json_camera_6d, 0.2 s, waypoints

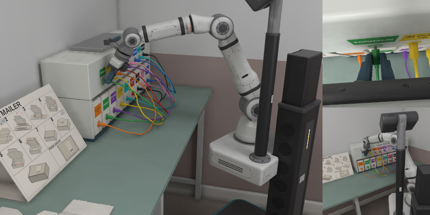R -230 -119 1650, -48 76 43, 27 -34 90, 14. Base. Camera 713, 0 -94 -35
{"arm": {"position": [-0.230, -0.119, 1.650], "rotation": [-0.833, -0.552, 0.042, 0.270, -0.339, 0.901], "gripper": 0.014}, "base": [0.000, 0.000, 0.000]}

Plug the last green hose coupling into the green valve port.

{"arm": {"position": [-0.240, -0.119, 1.653], "rotation": [-0.827, -0.560, 0.037, 0.270, -0.338, 0.901], "gripper": 0.000}, "base": [0.000, 0.000, 0.000]}
